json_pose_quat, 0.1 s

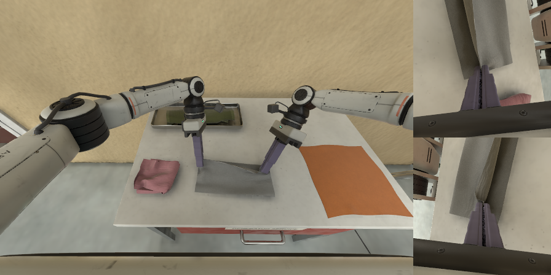R 400 -202 826, -51 37 -77, 83 -1 -56, 2. L 425 24 825, -55 -8 -83, -83 15 53, 2. Base. Head 0 52. Camera 145 0 1328, 62 0 -79, 0 -100 0
{"right": {"position": [0.400, -0.202, 0.826], "rotation": [0.328, -0.708, -0.622, 0.074], "gripper": 0.002}, "left": {"position": [0.425, 0.024, 0.825], "rotation": [0.243, 0.632, -0.719, -0.155], "gripper": 0.002}, "base": [0.000, 0.000, 0.000], "head": [0.002, 0.907]}

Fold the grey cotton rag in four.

{"right": {"position": [0.402, -0.205, 0.825], "rotation": [0.286, -0.718, -0.630, 0.075], "gripper": 0.000}, "left": {"position": [0.424, 0.024, 0.825], "gripper": 0.001}, "head": [0.002, 0.908]}
